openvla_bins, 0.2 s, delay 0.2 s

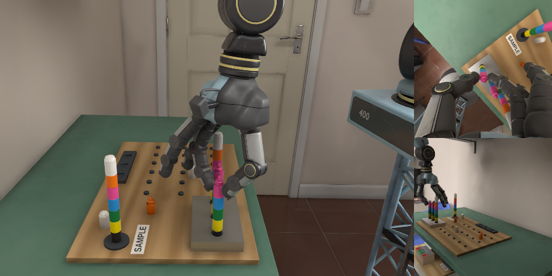R 22 73 582, -14 95 30, -78 -29 55, 16, tips 0 -19 174, 30 94 176, 0 20 178, -30 95 176. Camera 425, 3 -92 -39

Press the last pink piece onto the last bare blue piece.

128 128 128 128 128 128 40 128 128 128 128 132 126 128 128 127 128 132 126
